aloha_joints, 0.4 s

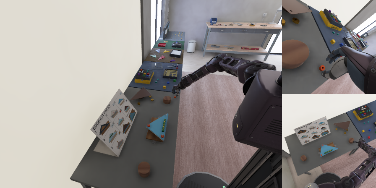R joints 64 68 -113 71 36 -30 98, 451 -504 781, 0 0 -100, 71 -71 0, 32, tips 12 17 105, 20 61 106, 5 61 105, -8 33 55, -18 33 50. Torso joints 700. Base. Camera 276 492 1501, 37 -72 -59, -90 -43 -3
[1.123, 1.186, -1.971, 1.245, 0.629, -0.521, 1.716, 0.39, 0.012, 0.017, 0.105, 0.020, 0.061, 0.106, 0.005, 0.061, 0.105, -0.008, 0.033, 0.055, -0.018, 0.033, 0.050, 0.700, 0.000, 0.000, 0.000]

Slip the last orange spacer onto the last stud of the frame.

[1.057, 1.123, -1.959, 1.152, 0.614, -0.482, 1.760, 0.39, 0.012, 0.017, 0.105, 0.020, 0.062, 0.105, 0.005, 0.062, 0.105, -0.008, 0.034, 0.055, -0.017, 0.032, 0.049, 0.700, 0.000, 0.000, 0.000]
